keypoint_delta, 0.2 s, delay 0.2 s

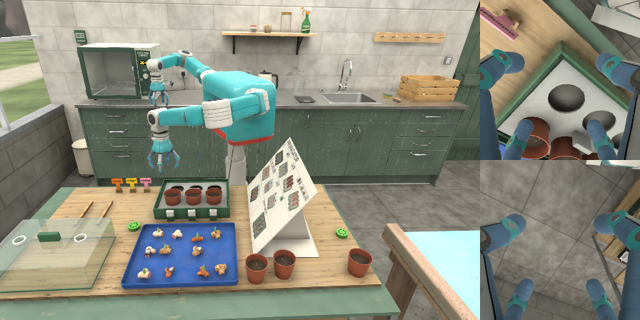R -477 446 1650, 0 100 1, -23 1 -97, 80, tips 0 -46 123, 46 0 123, 0 47 123, -47 0 123. L -310 557 1046, 0 100 -3, 1 3 100, 82, tips 0 48 123, 48 0 123, 0 -48 123, -48 0 123. Base. Camera 692, 1 45 90, 100 -2 0

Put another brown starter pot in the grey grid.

R500499499498501497500501505t500500500i500500500m500500500r500500500 L573504414485501489515497501t500500500i500500500m500500500r500500500 B499500499
